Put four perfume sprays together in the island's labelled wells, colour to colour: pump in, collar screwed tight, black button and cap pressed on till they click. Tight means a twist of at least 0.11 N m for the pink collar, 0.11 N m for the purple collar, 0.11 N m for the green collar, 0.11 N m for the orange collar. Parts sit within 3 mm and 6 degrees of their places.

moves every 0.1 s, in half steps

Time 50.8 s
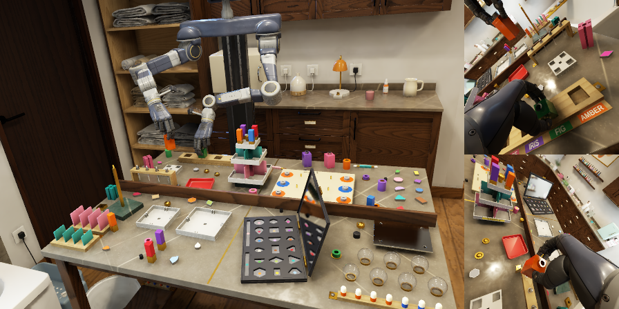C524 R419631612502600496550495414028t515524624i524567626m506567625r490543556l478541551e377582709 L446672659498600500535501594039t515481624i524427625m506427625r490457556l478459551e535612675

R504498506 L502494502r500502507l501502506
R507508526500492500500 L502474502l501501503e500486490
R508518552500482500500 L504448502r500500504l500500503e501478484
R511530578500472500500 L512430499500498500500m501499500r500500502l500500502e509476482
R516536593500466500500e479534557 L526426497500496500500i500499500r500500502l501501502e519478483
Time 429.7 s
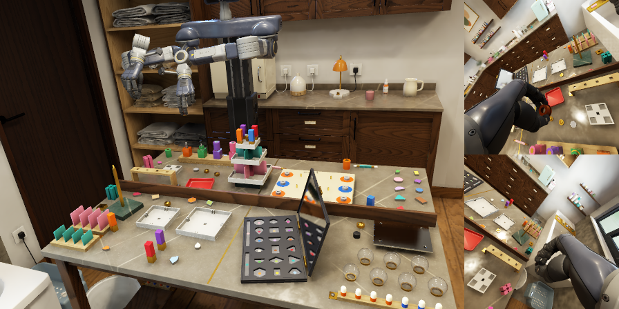C524 R387592640498600495468495406004t514537624i524556626m506557625r490542559l479540554e363569729 L434614639500600495497505600016t513471625i523440625m505439625r490457555l478458551e511555650

B479493483
Lt503482495 B489497492
hold
hold
hold
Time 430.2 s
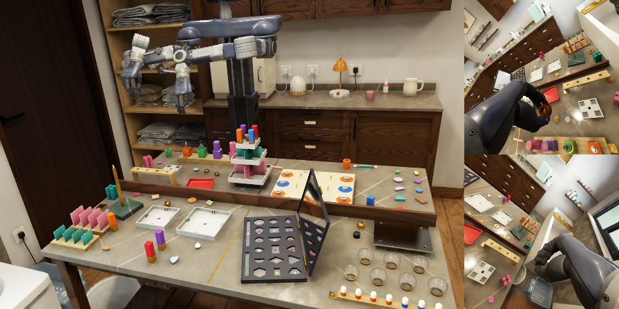C524 R384592645498600495466495406004t514537624i524556626m506557625r490542559l479540554e363569740 L432615644500600496499504600017t514471625i523440625m505440625r490457555l478458551e508555656

hold
hold
R502496508 L500510518500496500500
L498530527500490500500
L494556536500482500500
